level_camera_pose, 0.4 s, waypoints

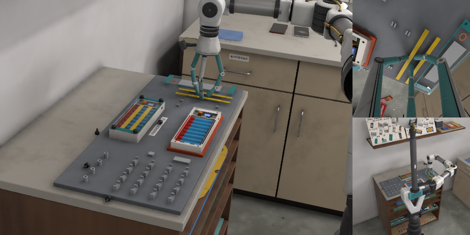R 137 726 1705, 0 100 0, 29 0 96, 19, tips 0 -15 199, 14 8 199, -14 8 199. Base. Camera 757, 3 43 90, 100 -7 0
R534681676500600500529500596019t500500500i500500500m500500500 B500500500

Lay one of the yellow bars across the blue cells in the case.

R534681676500600500529500596006t500505500i493496500m506497500
